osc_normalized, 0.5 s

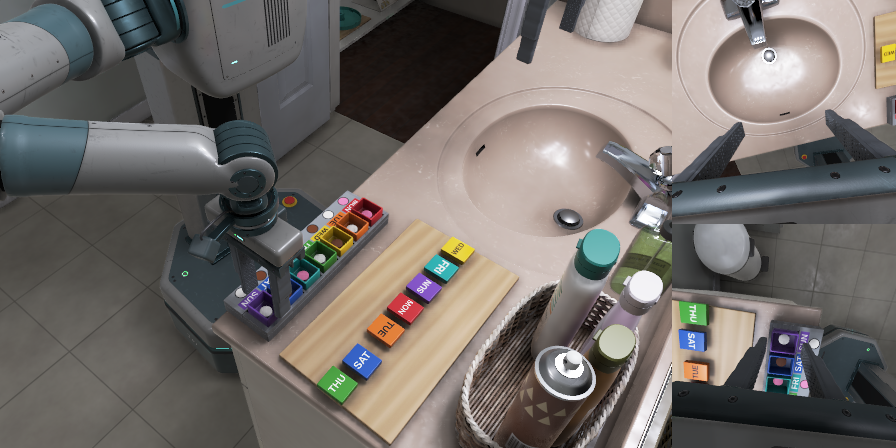R 499 -322 62, 0 0 -100, -100 -9 0, 54. L 550 282 243, 0 0 -100, 0 -100 0, 128. Camera 899 -579 726, -47 48 -74, 71 70 0

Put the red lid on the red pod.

[0.140, 0.139, 0.145, 0.000, 0.000, 0.000, 0.16, -0.003, -0.003, 0.002, 0.000, 0.000, 0.000, -1.00]
